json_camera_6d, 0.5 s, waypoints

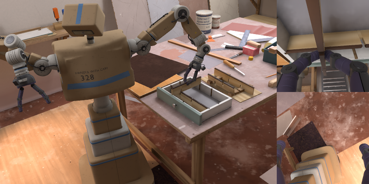R -487 61 1289, 30 94 14, -94 27 18, 126, tips 0 -74 146, 0 74 147. L 309 -58 1749, -40 90 19, 51 39 -77, 1, tips 0 8 145, 0 -9 146. Base. Camera 981, -8 -85 -52
{"right": {"position": [-0.487, 0.061, 1.289], "rotation": [-0.136, 0.184, -0.973, -0.944, 0.273, 0.183], "gripper": 0.126, "thumb": [0.000, -0.074, 0.146], "index": [0.000, 0.074, 0.147]}, "left": {"position": [0.309, -0.058, 1.749], "rotation": [0.763, 0.211, 0.611, 0.508, 0.390, -0.768], "gripper": 0.001, "thumb": [0.000, 0.008, 0.145], "index": [0.000, -0.009, 0.146]}, "base": [0.000, 0.000, 0.000]}

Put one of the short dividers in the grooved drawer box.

{"right": {"position": [-0.487, 0.061, 1.289], "rotation": [-0.135, 0.186, -0.973, -0.945, 0.272, 0.183], "gripper": 0.126, "thumb": [0.000, -0.074, 0.146], "index": [0.000, 0.074, 0.147]}, "left": {"position": [0.311, -0.047, 1.757], "rotation": [0.763, 0.210, 0.611, 0.508, 0.390, -0.768], "gripper": 0.000, "thumb": [0.000, -0.020, 0.127], "index": [0.000, 0.034, 0.113]}, "base": [0.000, 0.000, 0.000]}
